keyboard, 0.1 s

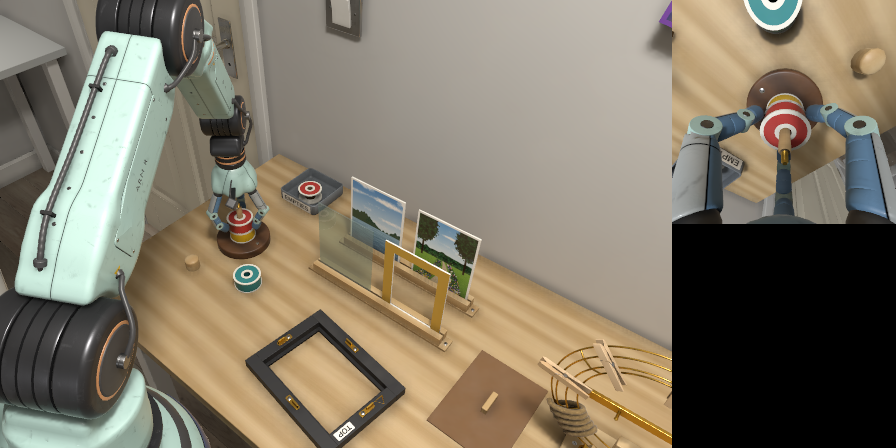R -207 776 867, 1 100 0, -91 1 41, 55, tips 0 -35 146, 32 18 146, -31 17 146. Base. Camera 841, 0 67 74, 100 1 0

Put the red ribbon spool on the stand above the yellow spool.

> r8 z13
